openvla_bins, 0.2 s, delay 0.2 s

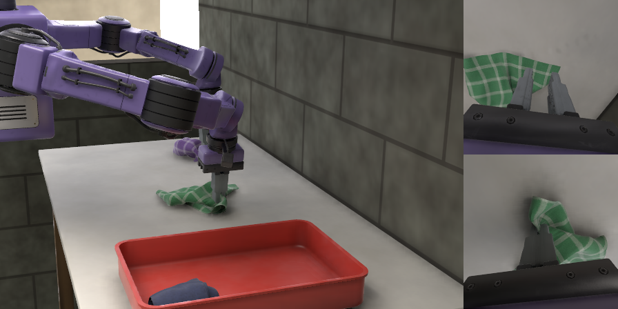R -30 96 1563, -6 91 40, -94 8 -32, 2. L -51 -20 1718, 6 96 26, 93 -15 35, 26. Base. Camera 550, 1 -96 -27

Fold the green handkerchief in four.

128 128 128 128 128 128 5 124 126 127 127 129 129 70 128 128 128
